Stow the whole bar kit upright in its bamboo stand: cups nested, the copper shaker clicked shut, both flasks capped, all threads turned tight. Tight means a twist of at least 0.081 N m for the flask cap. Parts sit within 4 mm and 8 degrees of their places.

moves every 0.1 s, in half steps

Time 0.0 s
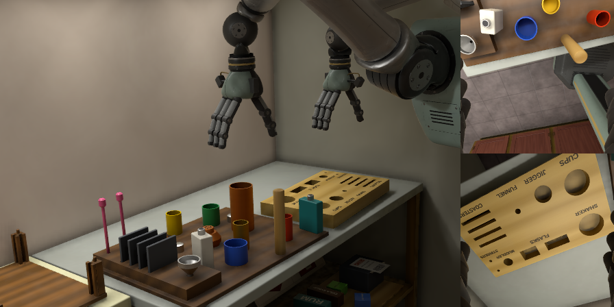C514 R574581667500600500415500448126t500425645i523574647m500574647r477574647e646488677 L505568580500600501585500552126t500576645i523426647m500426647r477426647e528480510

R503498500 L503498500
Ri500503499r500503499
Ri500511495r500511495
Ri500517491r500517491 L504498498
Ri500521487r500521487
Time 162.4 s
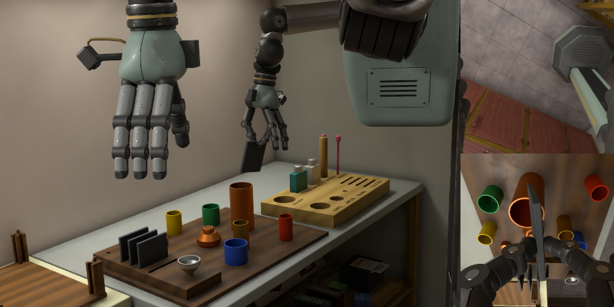C514 R515586638481597486577506437001t500492644i523578645m500511646r477579645e596505665 L476539430500600500525500597126t500576645i523426647m500426647r477426647e542453396

R574512577500498500500
R574514577500498497500
R574516577501498496500e559506480
R573514576502498494500e546490483
R576514575503500492500e540476485
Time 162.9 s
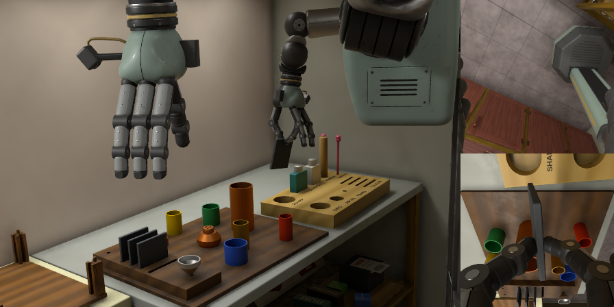C514 R535590660485598485579503439001t500492644i523578645m500511646r477579645e616508659 L476539430500600500525500597126t500576645i523426647m500426647r477426647e541452396

R576516575503500492500e533468488
R577516574502498491500e523464490
R575516573502498491500e515460494
R576516571505498491500e507462495
R577516574505498491500e502472497
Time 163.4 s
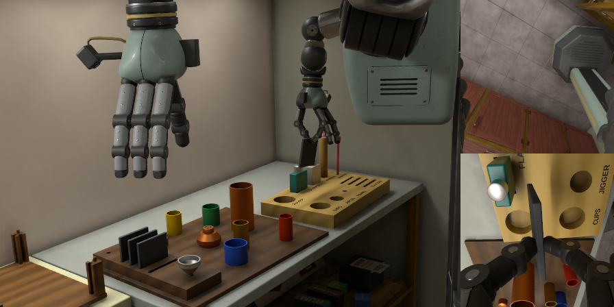C514 R556595681493599487580498440001t500492644i523578645m500511646r477579645e621499657 L476539430500600500525500597126t500576645i523426647m500426647r477426647e541452396

R578518572503500490500
R578518569502500491500
R578516572502500494500
R579518571502498494500
R576520568
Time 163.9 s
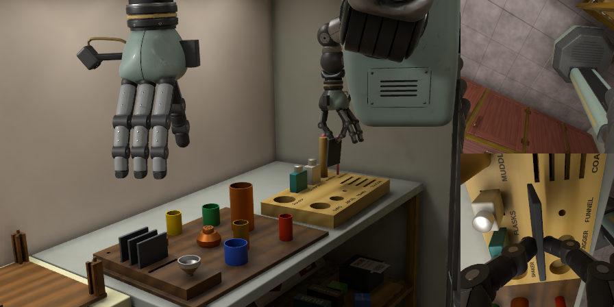C514 R578601701500599488580493441001t500492644i523578645m500511646r477579645e620496657 L476539430500600500525500597126t500576645i523426647m500426647r477426647e541453396

R571532562502500497500
R561544551
R536546531
R516540512
R506522502
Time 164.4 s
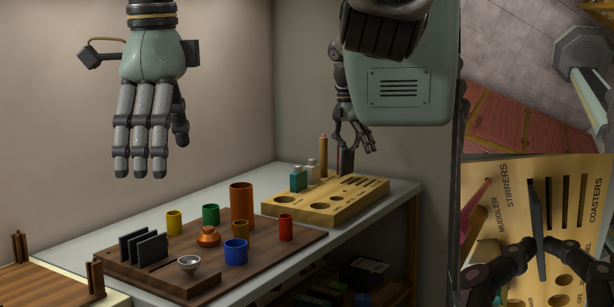C514 R589613711501599489580493441001t500492644i523578645m500511646r477579645e613500660 L476539430500600500525500597126t500576645i523426647m500426647r477426647e541453396

R502506497
hold
hold
hold
hold
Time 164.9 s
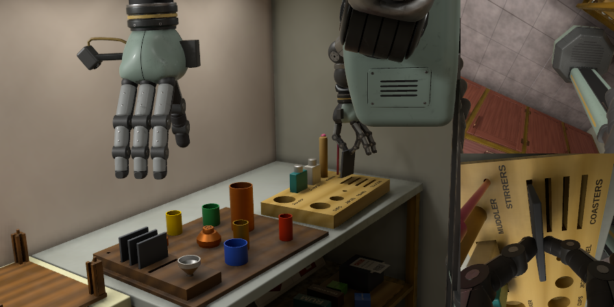C514 R589613711501599489580493441001t500492644i523578645m500511646r477579645e613500660 L476539430500600500525500597126t500576645i523426647m500426647r477426647e541453396

R500496497
R499496494
hold
hold
hold
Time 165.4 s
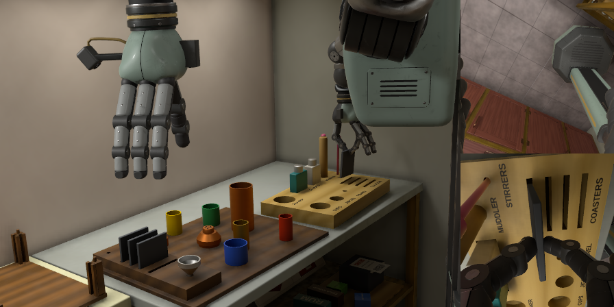C514 R589613711501599489580493440001t500492644i523578645m500511646r477579645e613500660 L476539430500600500525500597126t500576645i523426647m500426647r477426647e541453396

hold
R499502502495498496500
R496506505491498495500
R496504502492500497500
hold
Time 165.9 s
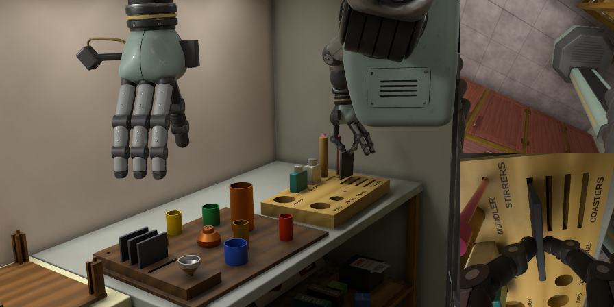C514 R588614712503599485580488441001t500492644i523578645m500511646r477579645e608503662 L476539430500600500525500597126t500576645i523426647m500426647r477426647e541453396

hold
hold
hold
hold
R500500500
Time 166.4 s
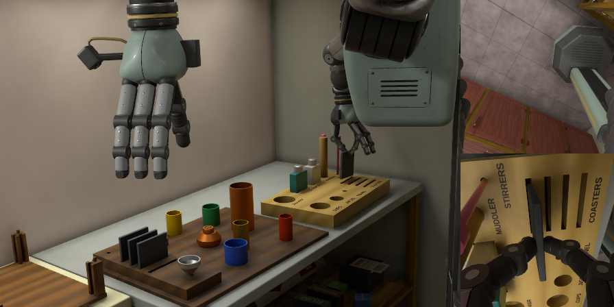C514 R588614712503599485580488441001t500492644i523578645m500511646r477579645e608503662 L476539430500600500525500597126t500576645i523426647m500426647r477426647e541453396

R501504498
R504504498
R504504498
R504504498
R503502500
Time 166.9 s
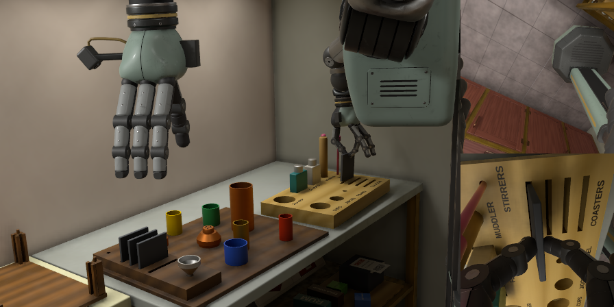C514 R589616712503599485580488441001t500492644i523578645m500511646r477579645e607504663 L476539430500600500525500597126t500576645i523426647m500426647r477426647e541453396

R502502501
R503502502
R503502502
R504502501
R504502498
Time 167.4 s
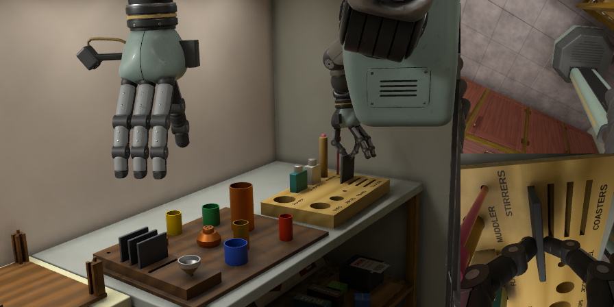C514 R589618713503599485580488441001t500492644i523578645m500511646r477579645e605505663 L476539430500600500525500597126t500576645i523426647m500426647r477426647e541453396

R504502498
R501504496501500498500
R499506494502500497500
R498508493504500498500
R496506492504500498500
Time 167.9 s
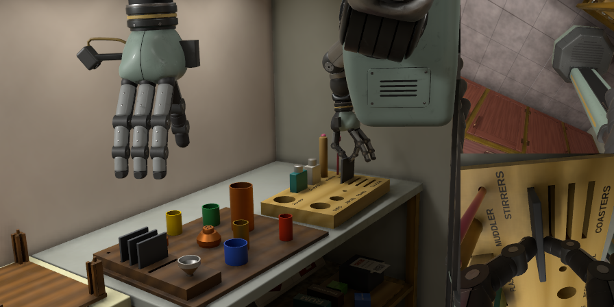C514 R589620712505599487580488441001t500492644i523578645m500511646r477579645e605505663 L476539430500600500525500597126t500576645i523426647m500426647r477426647e541453396

R498506493505500497500
R498506493505500497500
R498506493505500497500
R498506493
R499506494503500500500
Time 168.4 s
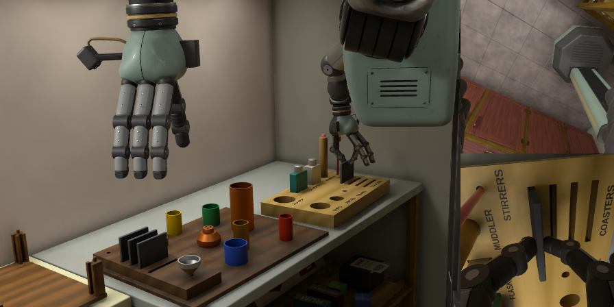C514 R588622711508599490580488441001t500492644i523578645m500511646r477579645e606505663 L476539430500600500525500597126t500576645i523426647m500426647r477426647e541453396

R501508496501500498500
R502504497501500498500
hold
hold
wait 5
R502498497500502500500t500510495m500485494
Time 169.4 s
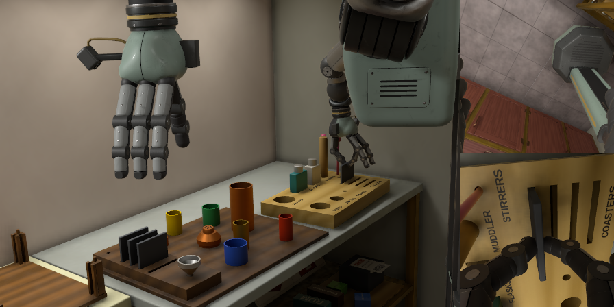C514 R588624711508599491580488441001t500492644i523578645m500511646r477579645e605505663 L476539430500600500525500597126t500576645i523426647m500426647r477426647e541453396

Rt500503499m500496499
Rt500499500m500501500
R501498498
R501496498t500499500
R501490498t500499500m500500499
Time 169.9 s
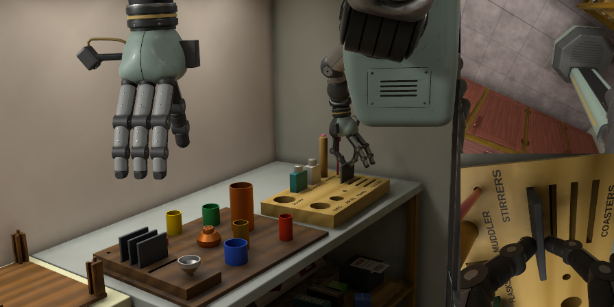C514 R588623711508599491579488440005t500491645i523578645m500513647r477579645e606505663 L476539430500600500525500597126t500576645i523426647m500426647r477426647e541453396

R501476498t500496500i500502499m500503500r500502499
R501460498500498500500t500495500m500504500
R500432497t500495500i500504498m500503500r500504498
R496412492t500496500i500513493m500501500r500513493
R485408480t500497500i500515492m500499500r500516490
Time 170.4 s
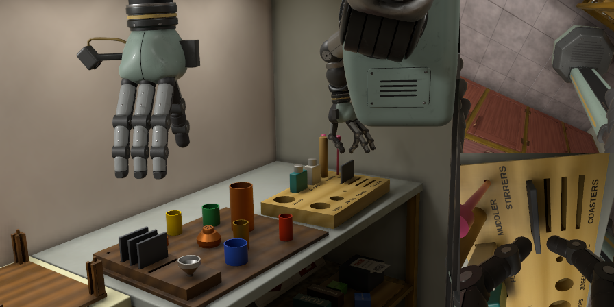C514 R587610711508599491580488441013t500485645i523583642m500517646r477584642e612500661 L476539430500600500525500597126t500576645i523426647m500426647r477426647e541453396

R466422463i500517489r500515489
R445454444i500512491
R432486428502500501500t500499500i500508493r500508494
R426500423500502503500i500505496r500506495
R426502423r500506495
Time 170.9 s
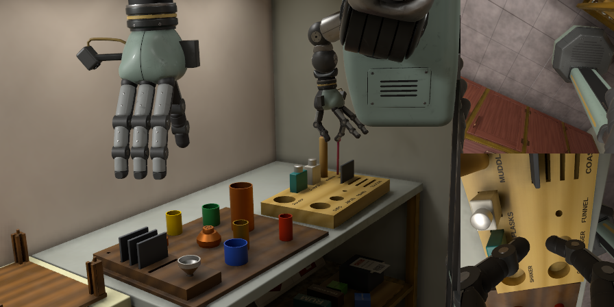C514 R572599695507599492579489440014t500483645i523601630m500516646r477597634e617496658 L476539430500600500525500597126t500576645i523426647m500426647r477426647e541453396

R427502422500502503500
R427500422r500504496
R427500424500500503500r500504496
R426502423
R426502423500502503500r500502498
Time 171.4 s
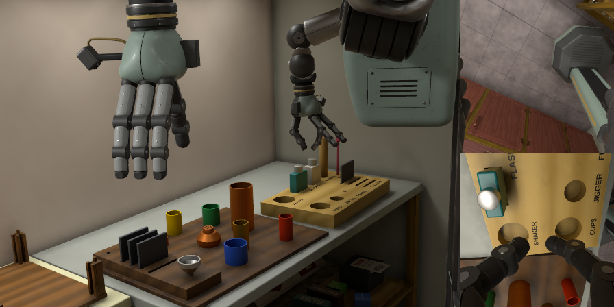C514 R551600674506600493579491439015t500483645i523602629m500516646r477599632e611499661 L476539430500600500525500597126t500576645i523426647m500426647r477426647e541453396

R427504422
R427504422
R427504424499502502500
R427504424r500503498
R429504423502502501500
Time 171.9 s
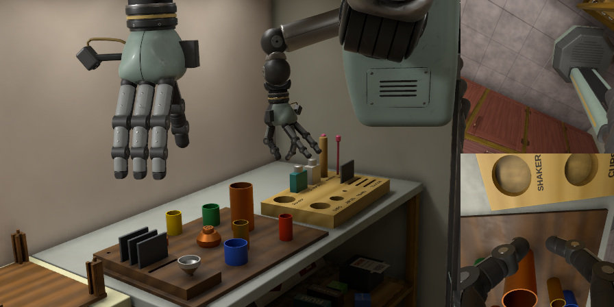C514 R530602654504600492578492438015t500483645i523602629m500516646r477598633e595507665 L476539430500600500525500597126t500576645i523426647m500426647r477426647e541453396

R427504422r500504496
R429504423r500503497e412530502
R427506422e401522496
R426506423500502500500e395508491
R429508423501502498500e394494485
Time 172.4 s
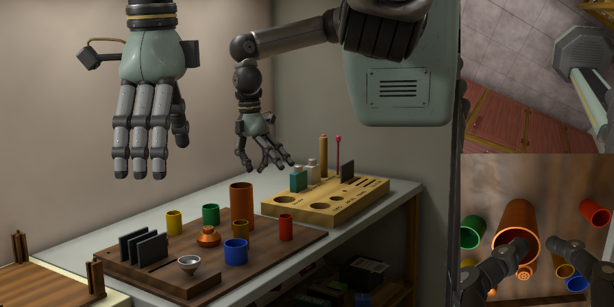C514 R509604632504600493577492437015t500483645i523602629m500516646r477602630e570514665 L476539430500600500525500597126t500576645i523426647m500426647r477426647e542453396

R430506424e389490476
R429508423500502500500e390480469
R429510423500502500500e393476461
R430510424e391470451
R430512424500500500500e392476443
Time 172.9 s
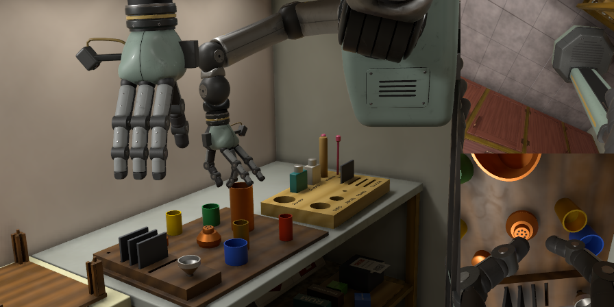C514 R489607611505600494576492436015t500483645i523602629m500516646r477602629e540508655 L476539430500600500525500597126t500576645i523426647m500426647r477426647e542453396

R429512426500502500500e406494438
R432512425500502500500
R431512422
R430512424500500500500
R430514424500502500500
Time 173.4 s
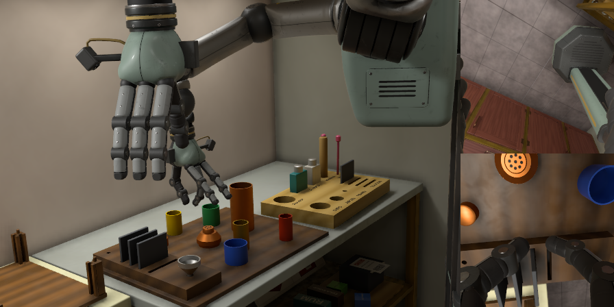C514 R468610590506600495576492435015t500483645i523602629m500516646r477602629e516510636 L476540430500600500525500597126t500576645i523426647m500426647r477426647e542453396

R430514424
R433514427
R438516433502500501500
R455518451
R471516466
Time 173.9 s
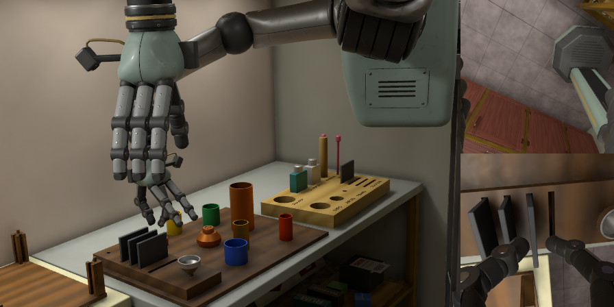C514 R450615571507600496575492434015t500483645i523602629m500516646r477602629e502514612 L476540429500600500525500597126t500576645i523426647m500426647r477426647e542453396

R487510487
R498502499
hold
hold
hold
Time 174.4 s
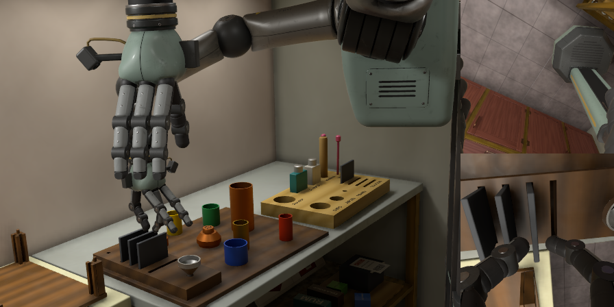C514 R449617569506600496575493434015t500483645i523602629m500516646r477602629e501515609 L476539430500600500525500597126t500576645i523426647m500426647r477426647e542453396

hold
hold
R505498504
hold
hold
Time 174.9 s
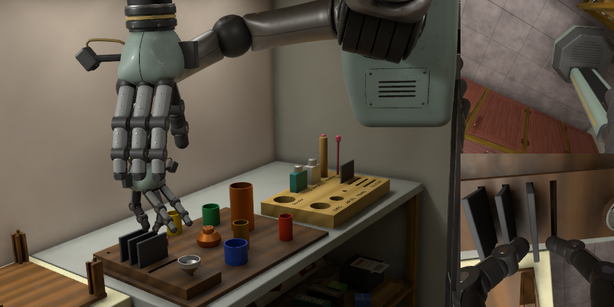C514 R449617569506600496575493434015t500483645i523602629m500516646r477602629e501515609 L476540430500600500525500597126t500576645i523426647m500426647r477426647e542453396

hold
hold
R503516502500502500500
R503532502
R503534502
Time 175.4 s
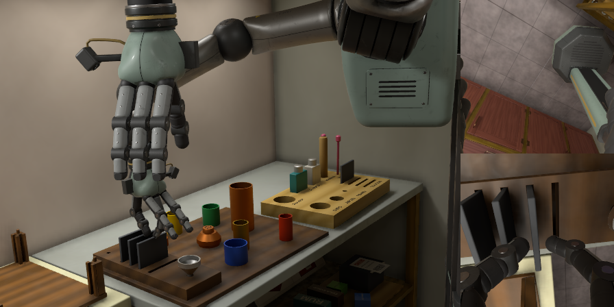C514 R449621570506600496575493434015t500483645i523602629m500516646r477602629e501517608 L476540430500600500525500597126t500576645i523426647m500426647r477426647e542453396

R503528502
R503516502
hold
hold
hold
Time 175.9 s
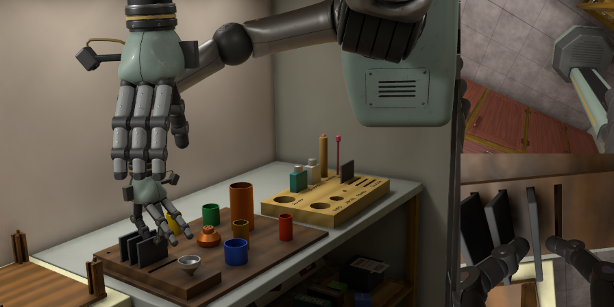C514 R449624570506600496575493434015t500483645i523602629m500516646r477602629e501520607 L476540430500600500525500597126t500576645i523426647m500426647r477426647e542453396

hold
Rt500503500m500497500
Rt500505500m500495500
hold
Rt500505500m500495500
Rt500505500m500495500
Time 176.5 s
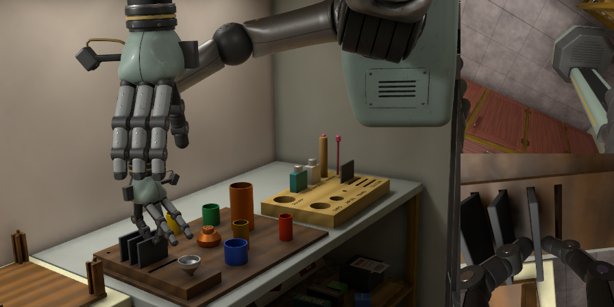C514 R449624570506600496575493434006t500488645i523602629m500511647r477602629e501520607 L476540430500600500525500597126t500576645i523426647m500426647r477426647e542453396

Rt500502500m500495500
Rt500504498i500499501m500492496r500499501
Rt500509495i500495504m500484492r500495504
Rt500514493i500494505m500478488r500494505
Rt500514493i500494505m500480489r500494505
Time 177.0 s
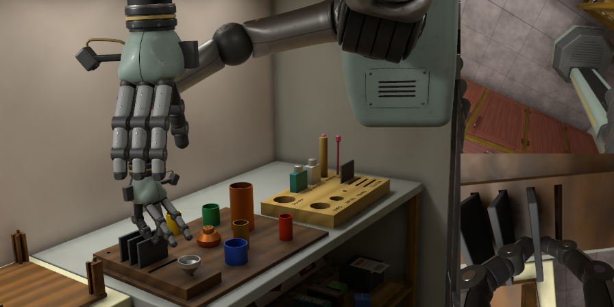C514 R449624570506600496575493434001t500489644i523598633m500508646r477598633e501520607 L476540430500600500525500597126t500576645i523426647m500426647r477426647e542453396

Rt500514493i500494505m500479489r500494505
Ri500493505r500493505
Ri500493505r500493505
Ri500493504r500493504
Ri500493504r500493504
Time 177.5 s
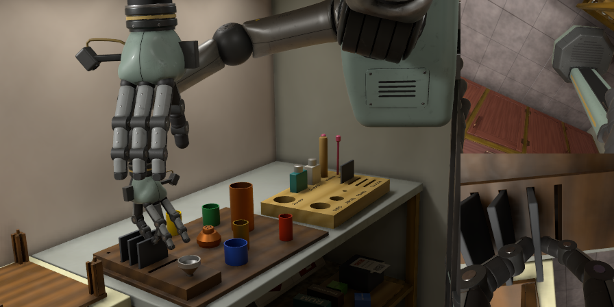C514 R449624570506600496575493434001t500490644i523588640m500508646r477588640e501520607 L476540430500600500525500597126t500576645i523426647m500426647r477426647e542453396

R502488501i500493504r500493504
R502468501i500493504r500493504
R505440504i500493503r500494503e502458514
R509416507e503436522
R526412526499500502500e511434547
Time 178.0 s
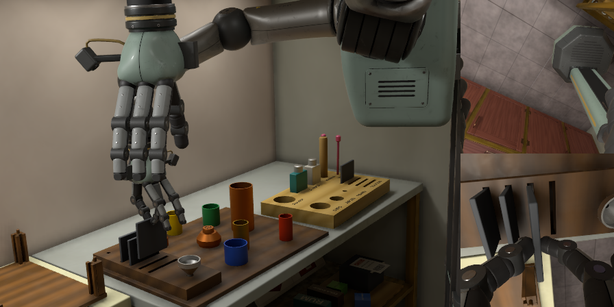C514 R450610571505600496575493434001t500490644i523579644m500508646r477580644e501511611 L476540430500600500525500597126t500576645i523426647m500426647r477426647e542453395

R549430551499500502500t500514494i500499501r500498501e531436573
R565446569499500504500e548442587
R573458576498500506500e562456595
R571460577495500506500
R571464577497498508500
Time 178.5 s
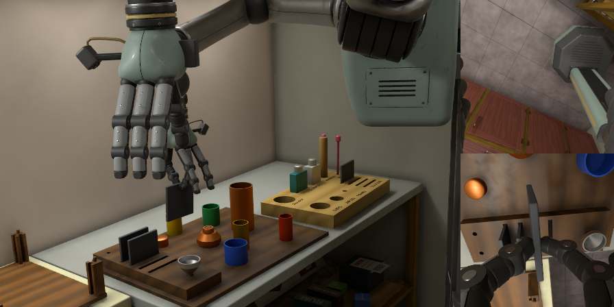C514 R467597590500600493575496434001t500490644i523578645m500509646r477578645e517497636 L476539430500600500525500597126t500576645i523426647m500426647r477426647e542453396

R572466573498498509500
R574462574497498510500
R573462576494498511500
R574464577496498512500e621492566
R576470578496498512500
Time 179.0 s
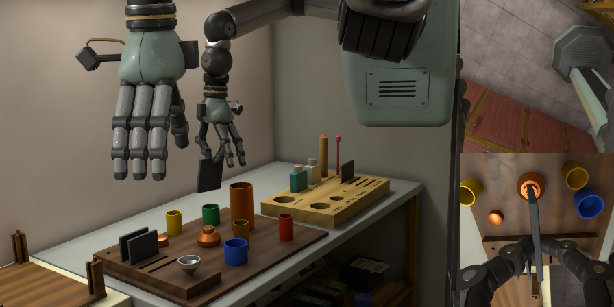C514 R486588610489599490576502435001t500490644i523578645m500509646r477578645e547495658 L476540430500600500525500597126t500576645i523426647m500426647r477426647e542453395

R577480577496498512500
R577488577497500510500
R577492577497500508500
R578496575498498506500
R577498574498498506500
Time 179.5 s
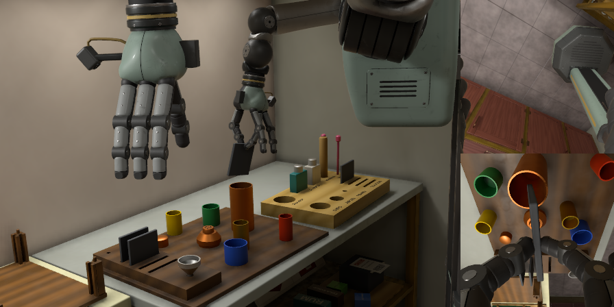C514 R507585631481597486577506436001t500490644i523578645m500509646r477578645e585502666 L476539430500600500525500597126t500576645i523426647m500426647r477426647e542453396

R578498575
R578500575
R578502572501498498500
R579504571500498497500
R579502571501498496500e564496477
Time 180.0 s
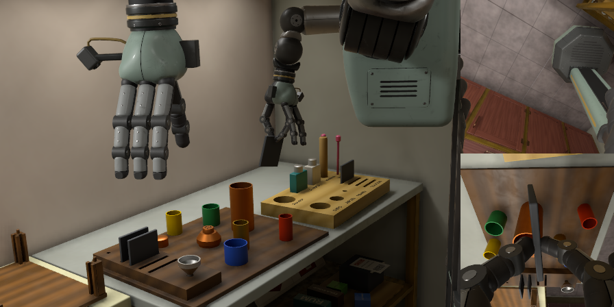C514 R529586652481597485578506437001t500490644i523578645m500509646r477578645e613510660 L476539430500600500525500597126t500576645i523426647m500426647r477426647e541453396

R579502571502498494500e551480481
R581504569502498491500e542468482
R581504569502500491500e535462485
R582504568503500490500e527456486
R579504568505498491500e520450488
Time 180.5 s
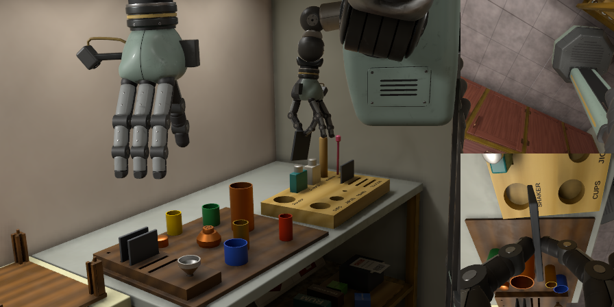C514 R551588671489598486579500438001t500490644i523578645m500509646r477578645e624501655 L476539430500600500525500597126t500576645i523426647m500426647r477426647e541452396

R582506568503498490500e510450490
R582504568503498490500e501448493
R582506568503498490500e497456495
R582506568503500492500
R583506566503500492500
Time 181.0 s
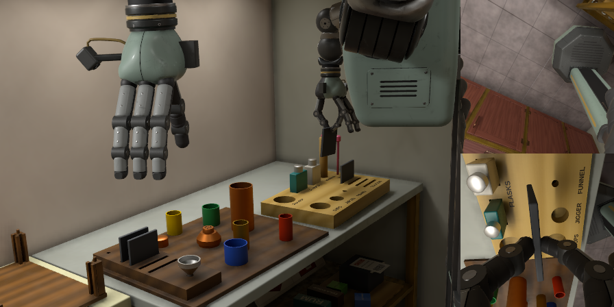C514 R573590691497599488580495440001t500490644i523578645m500509646r477578645e625490653 L476539430500600500525500597126t500576645i523426647m500426647r477426647e541453396

R584506564502500494500
R580518563501500496500
R572538557501498496500
R555560544
R536580526
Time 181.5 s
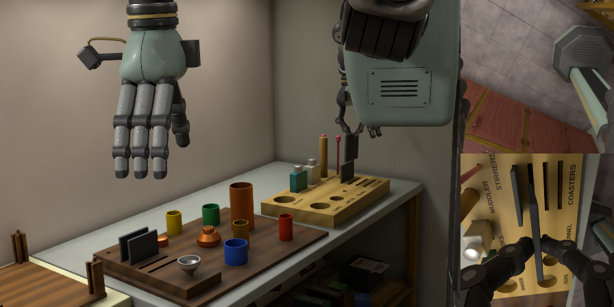C514 R592601706501599489580492440001t500490644i523578645m500509646r477578645e621491656 L476539430500600500525500597126t500576645i523426647m500426647r477426647e541453396

R520578511
R512562504
R504536501
R502512497
hold
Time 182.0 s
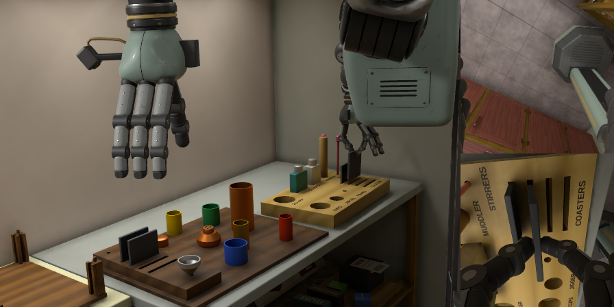C514 R594613707501599489580492440001t500490644i523578645m500509646r477578645e616496659 L476539430500600500525500597126t500576645i523426647m500426647r477426647e541453396

hold
R501496498
R501498498e503506500
R501502496500502500500e503508500
R501506493
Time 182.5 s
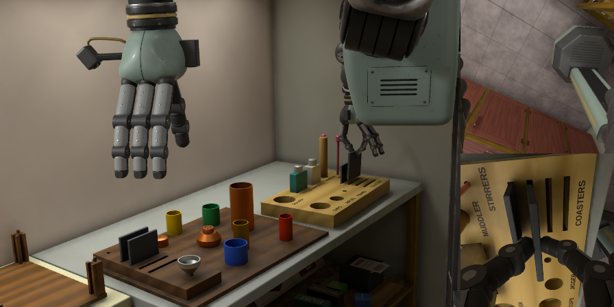C514 R594614707501599489579492440001t500490644i523578645m500509646r477578645e616497659 L476539430500600500525500597126t500576645i523426647m500426647r477426647e541452396

R502508494
R502506497
R501504498
R501504498
R503502500
